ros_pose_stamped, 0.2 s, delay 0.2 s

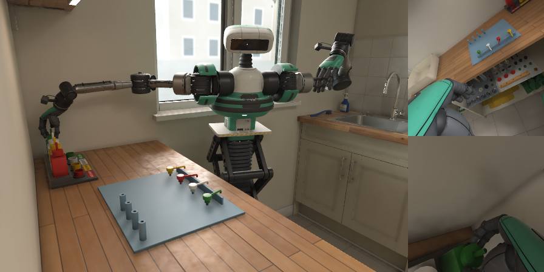R 13 -883 129, 0 -1 -100, -53 -85 0, 36, tips 15 22 124, 24 73 125, 6 74 125, -10 41 57, -22 42 52. L 299 236 337, 0 0 -100, -46 89 0, 96, tips 15 12 123, 21 -106 124, 4 -106 125, -13 -107 122, -28 -104 102. Base. Camera 1295 -510 438, -94 23 -26, 23 97 0
right_pose: {position: {x: 0.0134, y: -0.8834, z: 0.1289}, orientation: {x: 0.961, y: -0.275, z: 0.002, w: 0.003}}
right_gripper: {position: 0.0363}
right_thumb: {thumb_x: 0.0146, thumb_y: 0.0220, thumb_z: 0.1245}
right_index: {index_x: 0.0239, index_y: 0.0728, index_z: 0.1254}
right_middle: {middle_x: 0.0057, middle_y: 0.0737, middle_z: 0.1254}
right_ring: {ring_x: -0.0100, ring_y: 0.0414, ring_z: 0.0571}
right_little: {little_x: -0.0223, little_y: 0.0415, little_z: 0.0518}
left_pose: {position: {x: 0.2994, y: 0.2355, z: 0.3371}, orientation: {x: 0.238, y: -0.971, z: 0.000, w: 0.001}}
left_gripper: {position: 0.0960}
left_thumb: {thumb_x: 0.0151, thumb_y: 0.0120, thumb_z: 0.1231}
left_index: {index_x: 0.0211, index_y: -0.1057, index_z: 0.1242}
left_middle: {middle_x: 0.0040, middle_y: -0.1062, middle_z: 0.1253}
left_ring: {ring_x: -0.0125, ring_y: -0.1069, ring_z: 0.1215}
left_little: {little_x: -0.0281, little_y: -0.1044, little_z: 0.1022}
base: {forward: 0.0000, left: 0.0000, turn_left: 0.000}

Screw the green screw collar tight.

right_pose: {position: {x: 0.0122, y: -0.8825, z: 0.1292}, orientation: {x: 0.993, y: 0.114, z: 0.003, w: 0.004}}
right_gripper: {position: 0.0422}
right_thumb: {thumb_x: 0.0146, thumb_y: 0.0185, thumb_z: 0.1244}
right_index: {index_x: 0.0239, index_y: 0.0744, index_z: 0.1254}
right_middle: {middle_x: 0.0057, middle_y: 0.0754, middle_z: 0.1253}
right_ring: {ring_x: -0.0100, ring_y: 0.0404, ring_z: 0.0611}
right_little: {little_x: -0.0223, little_y: 0.0415, little_z: 0.0549}
left_pose: {position: {x: 0.2985, y: 0.2360, z: 0.3374}, orientation: {x: 0.238, y: -0.971, z: 0.001, w: 0.001}}
base: {forward: 0.0000, left: -0.0001, turn_left: 0.000}
